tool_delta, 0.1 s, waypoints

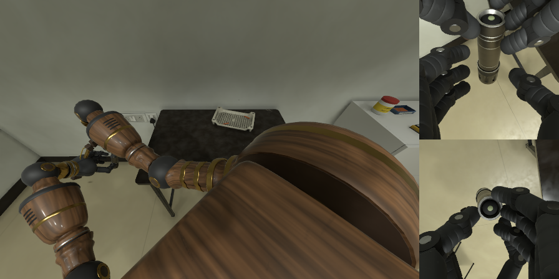R -447 528 412, -16 99 3, 96 16 -23, 20, tips 0 -19 146, 23 12 145, 0 19 148, -23 11 145. L -473 564 376, 17 72 67, 85 23 -46, 42, tips 0 31 145, 23 -29 147, 0 -29 147, -23 -29 147. Camera 671, 0 74 68, 100 0 0

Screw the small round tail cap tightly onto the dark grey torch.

R500500499500500500484t500508497i500499500m500486495r500500499 L499499512500521498501t500499500i500499500m500500500r500499500
